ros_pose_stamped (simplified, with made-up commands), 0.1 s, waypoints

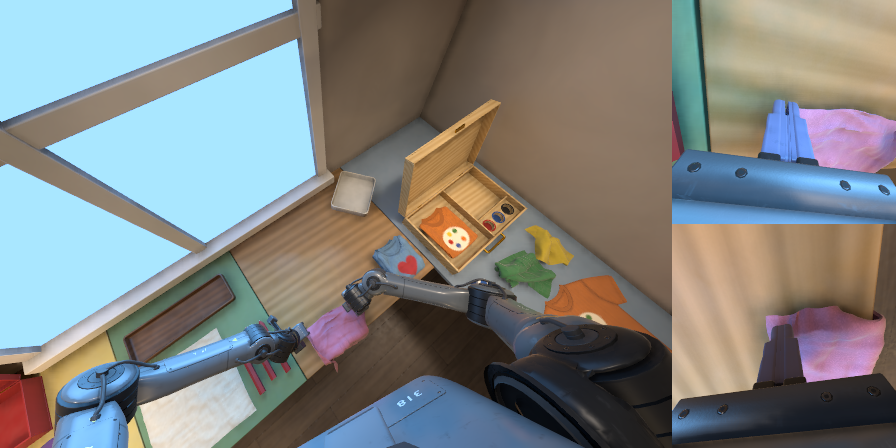R 246 -112 37, 0 0 -100, -97 -22 0, 0. L 230 107 34, 5 -20 -98, 23 -95 20, 2. Base. Head -25 67. Camera 213 -24 966, 36 -17 -92, -42 -91 0
right_pose: {position: {x: 0.2457, y: -0.1123, z: 0.0367}, orientation: {x: 0.782, y: -0.624, z: 0.000, w: 0.000}}
right_gripper: {position: 0.0000}
left_pose: {position: {x: 0.2297, y: 0.1065, z: 0.0344}, orientation: {x: 0.988, y: 0.115, z: 0.011, w: 0.101}}
left_gripper: {position: 0.0019}
base: {forward: 0.0000, left: 0.0000, turn_left: 0.000}
head: {pan: -0.429, tilt: 1.162}

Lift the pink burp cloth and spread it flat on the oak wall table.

right_pose: {position: {x: 0.2463, y: -0.1120, z: 0.0376}, orientation: {x: 0.784, y: -0.621, z: 0.000, w: 0.000}}
right_gripper: {position: 0.0003}
left_pose: {position: {x: 0.2297, y: 0.1065, z: 0.0345}, orientation: {x: 0.988, y: 0.115, z: 0.011, w: 0.102}}
left_gripper: {position: 0.0000}
